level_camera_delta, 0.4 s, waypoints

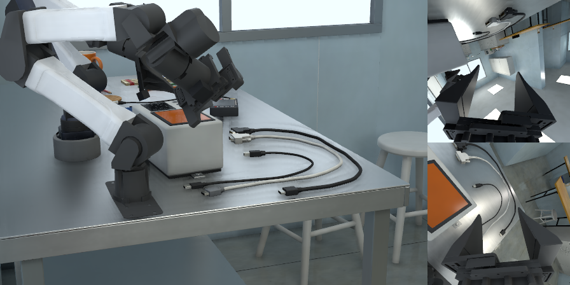R 14 272 1317, 63 58 52, 72 -68 -13, 75. L -82 322 1655, 83 24 -50, 55 -45 70, 75. Camera 451, 0 28 96, 100 1 0

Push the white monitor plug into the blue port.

R526510558459450491500 L500500500
